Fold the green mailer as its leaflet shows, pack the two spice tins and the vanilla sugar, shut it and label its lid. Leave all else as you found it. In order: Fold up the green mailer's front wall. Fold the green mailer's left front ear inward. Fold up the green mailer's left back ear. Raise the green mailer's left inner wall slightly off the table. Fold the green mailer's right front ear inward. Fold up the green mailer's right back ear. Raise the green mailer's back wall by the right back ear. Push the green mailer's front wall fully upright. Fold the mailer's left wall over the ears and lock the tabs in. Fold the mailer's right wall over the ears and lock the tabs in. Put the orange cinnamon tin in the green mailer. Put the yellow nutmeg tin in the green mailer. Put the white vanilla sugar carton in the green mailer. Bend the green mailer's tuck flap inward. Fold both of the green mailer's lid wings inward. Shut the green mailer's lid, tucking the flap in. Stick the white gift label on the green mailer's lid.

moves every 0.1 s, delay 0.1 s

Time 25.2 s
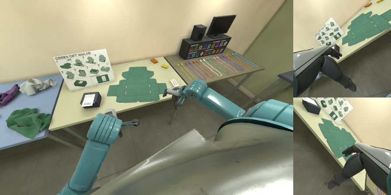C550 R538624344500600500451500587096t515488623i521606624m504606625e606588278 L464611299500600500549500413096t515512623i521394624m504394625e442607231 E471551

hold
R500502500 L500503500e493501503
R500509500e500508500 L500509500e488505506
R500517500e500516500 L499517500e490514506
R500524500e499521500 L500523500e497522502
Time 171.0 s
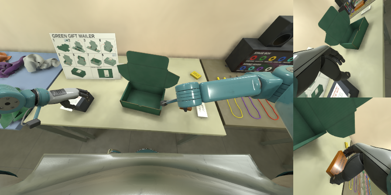C557 R548607312533594492525499597085t515499624i521599625m504599625e601552294 L422603308499599513430509429037t515479624i521427625m504427625e370562223 E500557

R451499475e433476528
R448500484e433482520
R448500501e443490511
R450500518e455496505
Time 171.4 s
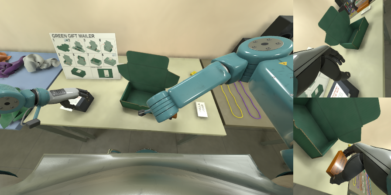C557 R528606303534594492525499597085t515499624i521599625m504599625e574541306 L422603308499599513430509429037t515479624i521427625m504427625e370562223 E500557

R454499530e464498501
R457499536e469497500
R458499539500500501500e469501498
R458500540e470513496
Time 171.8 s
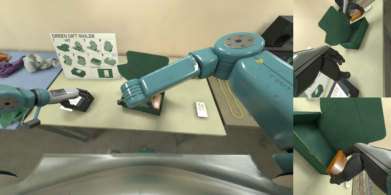C557 R509606315534594491525500597085t515499624i521599625m504599625e557540307 L422603308499599513430509429037t515479624i521427625m504427625e370562223 E500557

R458500540e469523493
R461503537e468528490
R469516531e470530487
R478526523e475530486
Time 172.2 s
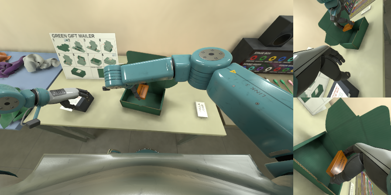C557 R492607331533594490526501597085t515499624i521599625m504599625e543547304 L422603308499599513430509429037t515479624i521427625m504427625e370562223 E500557

R489520513e487520491
R497508505
hold
Ri501488502m499494501
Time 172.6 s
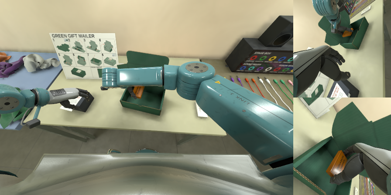C557 R488614335533594491525500597085t515499624i521599625m504599625e536555300 L422603308500599513430509429037t515479624i521427625m504427625e370562223 E500557

hold
hold
R500521500e498516494
R500541500e496533487
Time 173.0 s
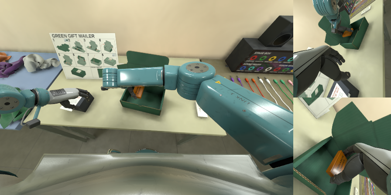C557 R488614335533594491525500597085t515499624i522598625m504599626e536555301 L422603308500599513430509429037t515479624i521427625m504427625e370562223 E500557

R500547499e495536484
R500539500e494529484
R500529500e495521486
R500521500t500514501i500491501m500495500
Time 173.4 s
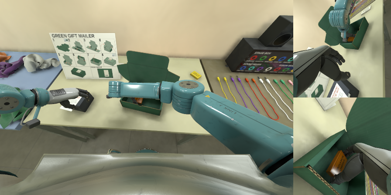C557 R488632335533594491525500597085t515499624i522598625m504599626e534568295 L422603308500599513430509429037t515479624i521427625m504427625e370562223 E500557

R500511500t500505500i500497500m500498500
Rt500499500i500501500m500501500
Rt500499500i500502500m500502500
Rt500499500m500502500
Rt500498500i500502500m500503500
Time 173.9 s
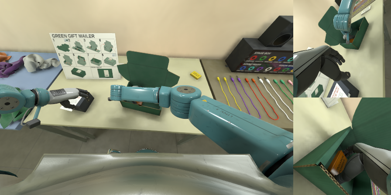C557 R488636335533594491525500597090t515496624i522601625m504601626e533571292 L422603308500599513430509429037t515479624i521427625m504427625e370562223 E500557

Rt500495500i500504500m500505500
Rt500493500m500504500
Ri499501500m500501500
Rt500498500
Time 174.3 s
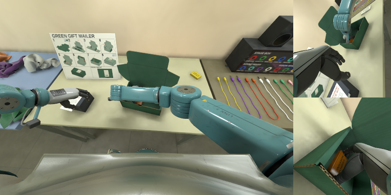C557 R488636335533594491525500597096t515491624i522605625m504605626e533571292 L422603308500599513430509429037t515479624i521427625m504427625e370562223 E500557

hold
hold
hold
hold
R500478500
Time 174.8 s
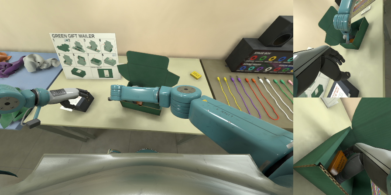C557 R488636335533594491525500597096t515489623i521604625m504605626e533571292 L422603308500599513430509429037t515479624i521427625m504427625e370562223 E500557

R500455500
R501444499
R503446496e512473516
R513454485500498501500e524470520
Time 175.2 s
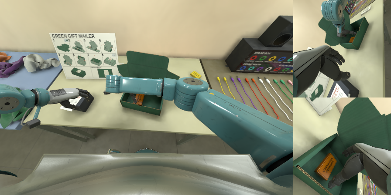C557 R488619335533594492525500597096t515489624i521604625m504605626e536566296 L422603308500599513430509429037t515479624i521427625m504427625e370562223 E500557

R524466473500496503500e538476519
R534482464500496503500e545484514
R538493461499495504500t500501500i500499500m500499499e545485510
R541498464499495504500e545480508
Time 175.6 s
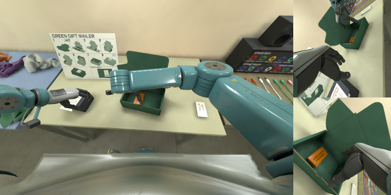C557 R498606324529596495520500598096t515490624i521604625m504605626e550557304 L422603308500599513430509429037t515479624i521427625m504427625e370562223 E500557

R543500470499496503500t500503501i500498501m500498500e544473507
R539501480499497503500t500505502i500497501e538474503
R534501489499497502500t500505500i500496500m500496500e533477500
R533500493499496502500t500502500i500498500m500499500e534474498
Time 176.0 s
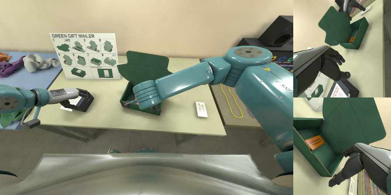C557 R514606313524597496513500599093t515494625i521601626m504602625e568547306 L422603308500599513430509429037t515479624i521427625m504427625e370562223 E500557

R535500494499496503500t500506501i500497501m500497500e538477494
R537499494499497503500t500503500i500497500m500495500e543484490
R538499494499497503500t500504500
R538500496500496503500m500495500
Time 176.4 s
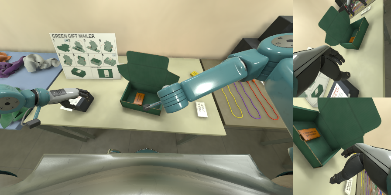C557 R529606311520598497508502600083t515499625i521596626m504598625e584538304 L422603308500599513430509429037t515479624i521427625m504427625e370562223 E500557

R537501499500496503500t500502499i500497499m500495500
R536504505500497503500t500503500i500496500m500495501
R536506510500496503500t500504500i500496500m500495500e544495468
R541506511500496503500t500501500i500499500m500499500e547494460
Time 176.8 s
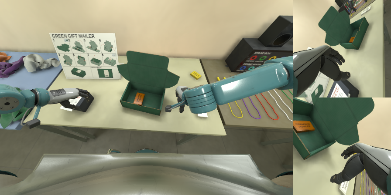C557 R544607311515599498502502600075t515502624i521592625m504592626e604537294 L422603308500599513430509429037t515479624i521427625m504427625e370562223 E500557

R547505509500496503500t500505500i500497500m500499499e549495450
R553504504500496504500t500501500i500498500m500498500
R555502499500495504500t500503500i500498500m500498500
R555499492500495504500t500509500i500494500m500496500
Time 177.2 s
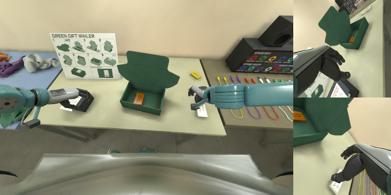C557 R564609314510599499496502600069t515505625i521590625m504589625e624535274 L422603308500599513430509429037t515479624i521427625m504427625e370562223 E500557

R554496486501496504500t500501500i500499500m500499500
R551493479501496504500t500498500
R549491474500495503500i500502500
R550492474500494504500
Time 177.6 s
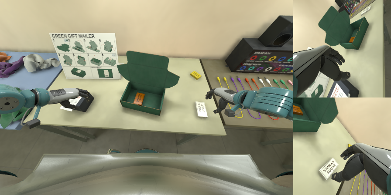C557 R585607308504600500489501599066t515507625i521588625m504587625e636538239 L422603308500599513430509429037t515479624i521427625m504427625e370562223 E500557

R549494479500494504500
R533496488
hold
R501500500
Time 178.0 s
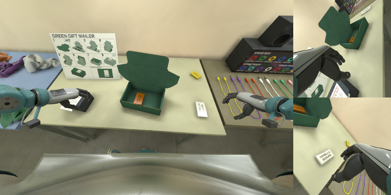C557 R601604301500600500482500598067t515506625i521588625m504587625e634540212 L422603308500599513430509429037t515479624i521427625m504427625e370562223 E500557

R500500500500500500500
hold
hold
B504501498
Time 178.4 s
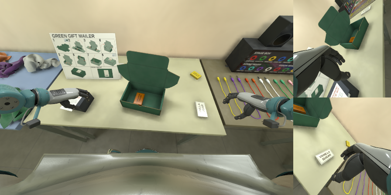C557 R601604301500600500482500598067t515506625i521588625m504587625e634540212 L422603308500599513430509429037t515479624i521427625m504427625e370562223 E500557

B516505493
B531511487
B540514483
B541514483
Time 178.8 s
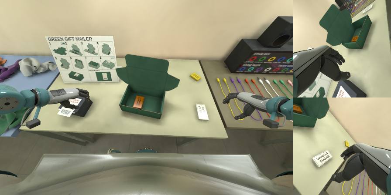C557 R601604301500600500482500598067t515506625i521588625m504587625e634540211 L422603308499599514430509429037t515479624i521427625m504427625e371562220 E500557

B532511486
B517506492
hold
hold
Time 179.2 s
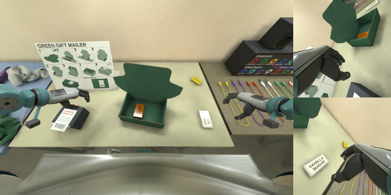C557 R601604300500600500482500598067t515506625i521588625m504588625e634540211 L422603308500599513430509429037t515479624i521427625m504427625e371562222 E500557

hold
hold
hold
hold
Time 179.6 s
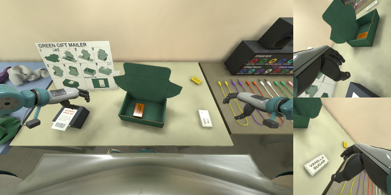C557 R601604301500600500482500598067t515506625i521588625m504588625e634540212 L422603308500599513430509429037t515479624i521427625m504427625e370562223 E500557

R498501519500508500500
R496503539500515500500
R495504550500518500500
R496503549500517500500
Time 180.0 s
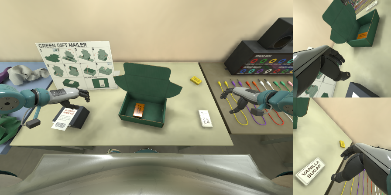C557 R600605311500600500496500600067t515506625i521588625m504588625e636540221 L422603308500599513430509429037t515479624i521427625m504427625e370562223 E500557

R496502545500518500500
R496502544501519500500
R495503545501519500500
R495503547500519500500e483491558
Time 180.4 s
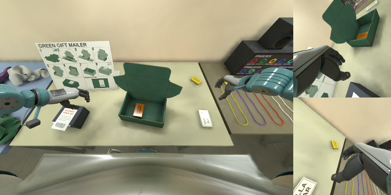C557 R598606330500600500522500598067t515506625i521588625m504588625e635537246 L422603308499599513430509429037t515479624i521427625m504427625e370562223 E500557

R495503548500519499500
R496502549501519499500
R496503548500519500500
R496503548500520500500
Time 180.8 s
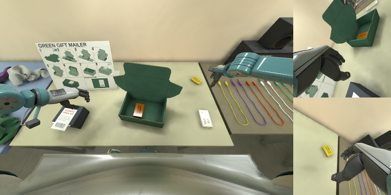C557 R596607350500600500548500588067t515506625i521588625m504588625e627534269 L422603308499599513430509429037t515479624i521427625m504427625e370562223 E500557

R495504547500520500500
R495506545501519500500e460506541
R496512540501516500500e459509536
R498521533501513499500
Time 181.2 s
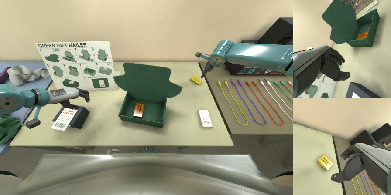C557 R594610369499600500570501571067t515506625i521588625m504588625e612536288 L422603308499599513430509429037t515479624i521427625m504427625e370562223 E500557

R499536521500507499500
R500545510
R501534502
R501514499501500500500
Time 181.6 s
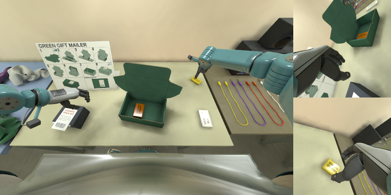C557 R594624377500600499576501565067t515506625i521588625m504588625e598545297 L422604308499599513430509429037t515479624i521427625m504427625e370562223 E500557

hold
hold
hold
R501514500500501500500
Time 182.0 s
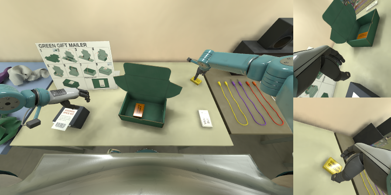C557 R594626377500600500576500565067t515506625i521588625m504588625e597548297 L422604308500599513430509429037t515479624i521427625m504427625e370562223 E500557

R501527500500502500500
R501530500
R500523501
R500512501
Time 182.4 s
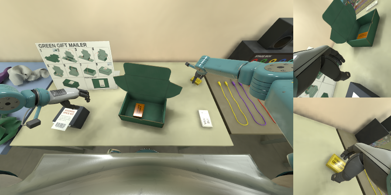C557 R594635377500600500578500563067t515506625i521588625m504588625e593553298 L422604308500599513430509429037t515479624i521427625m504427625e370562223 E500557

R500504500
hold
Rt500502500i500498500m500497500
Rt500504500i500495500m500495500
Rm500495500
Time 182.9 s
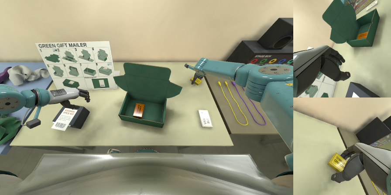C557 R594637377500600500577500563065t515507625i521587625m504586625e592555298 L422604308500599513430509429037t515479624i521427625m504427625e370562223 E500557

Rt500504500i500495500m500495500
Rt500504500i500495500m500495500
Rt500504500i500495500m500495500
Rt500504500i500495500m500495500
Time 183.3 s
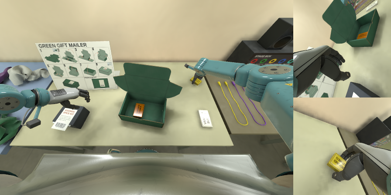C557 R594637377500600500577500563054t515511625i521580625m504580625e592555298 L422604308500599513430509429037t515479624i521427625m504427625e370562223 E500557

Rt500504500i500495500m500495500
Rt500504500i500495500m500495500
Rt500500499i500499500m499500500
Rt500506499i500497499m500499499
Rt500513499i500494499m500497499
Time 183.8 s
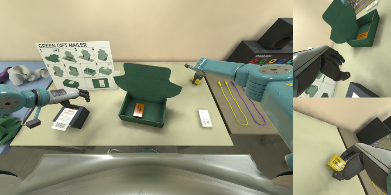C557 R594637377500600500577500563048t515513625i521576626m504575625e592555298 L422604308500599513430509429037t515479624i521427625m504427625e370562223 E500557

Rt501517498i500490498m500495499
Rm500495499
Rt501516497i500488498m500493498
hold
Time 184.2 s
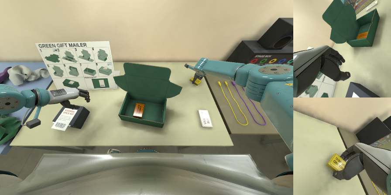C557 R594637377500600500577500563045t515515624i521575625m504576625e592555298 L422604308500599513430509429037t515479624i521427625m504427625e370562223 E500557

Rm500493499
hold
R500490500e505490501
R500471500e513478500
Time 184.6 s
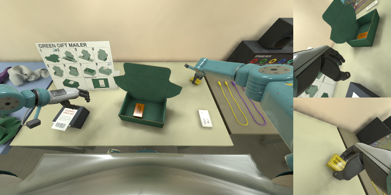C557 R594637377500600500577500563045t515515624i521575625m504575625e592555298 L422604308500599513430509429037t515479624i521427625m504427625e370562223 E500557

R501455500e518471498
R500450500e517471496
R500451500e514473496
R500452500e512473495
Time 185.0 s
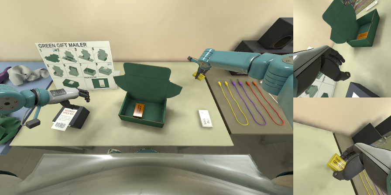C557 R594622377500600501577500563045t515515624i521575625m504575625e598545297 L422603308500599513430509429037t515479624i521427625m504427625e370562223 E500557

R500462500
R500481500
R500496500
hold
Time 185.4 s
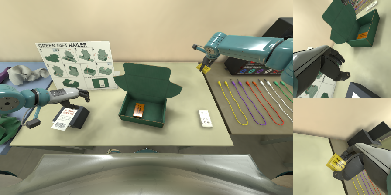C557 R594607377500600500577500563045t515515624i521575625m504575625e601537296 L422603308500599513430509429037t515479624i521427625m504427625e370562223 E500557

hold
B499499501
B490496504
B476491511
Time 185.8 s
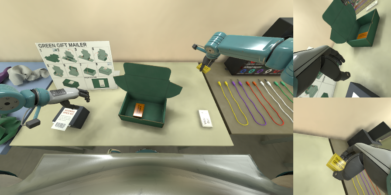C557 R594607377500600500577500563045t515515624i521575625m504575625e601537296 L422603308500599513430509429037t515479624i521427625m504427625e370562223 E500557

B464486517
B459484520
B462485518
R500501501 B474490512
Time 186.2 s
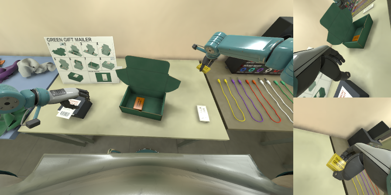C557 R594606377500600500577500563045t515515624i521575625m504575625e601537296 L422603308500599513430509429037t515479624i521427625m504427625e370562223 E500557

hold
hold
hold
hold
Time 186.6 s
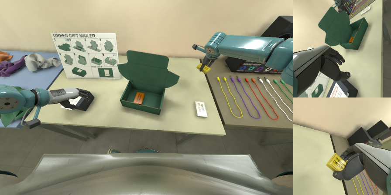C557 R594607377500600500577500563045t515515624i521575625m504575625e601537296 L422603308500599514430509429037t515479624i521427625m504427625e370562223 E500557

hold
hold
hold
R490500480500498500500
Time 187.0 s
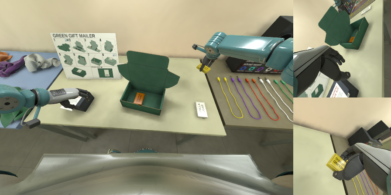C557 R594607377500600500577500563045t515515624i521575625m504575625e601537296 L422603308500599513430509429037t515479624i521427625m504427625e370562223 E500557

R481499459500495500500
R477499449500494500500
R477500449500494500500e523493480
R477501449499494500500e519493482
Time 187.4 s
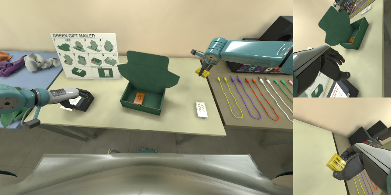C557 R588606364500600501574500567045t515515624i521575625m504575625e610535290 L422603308500599513430509429037t515479624i521427625m504427625e370562223 E500557

R476500449499494500500
R476500449499494500500
R476500449499494500500
R476500449499494500500e508499492
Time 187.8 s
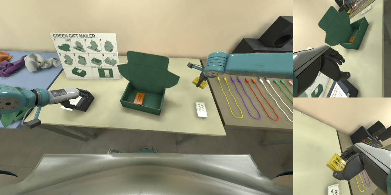C557 R578607343500600501568499574045t515515624i521575625m504575625e617534283 L422604308500599513430509429037t515479624i521427625m504427625e370562223 E500557

R477500449499494500500e505500495
R477500449499494500500e502502498
R476501452499494500500e496505504
R472507464499494500500e488509514
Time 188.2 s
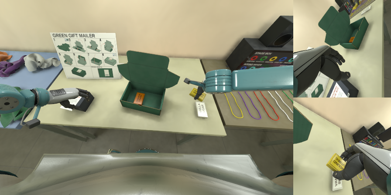C557 R569607322500600500561500579045t515515624i521575625m504575625e619534281 L422603308500599513430509429037t515479624i521427625m504427625e370562223 E500557

R468514477499494500500e479512523
R463519482499493500500e469516529
R458518481499493500500e461519531
R452508481500492501500e455518530
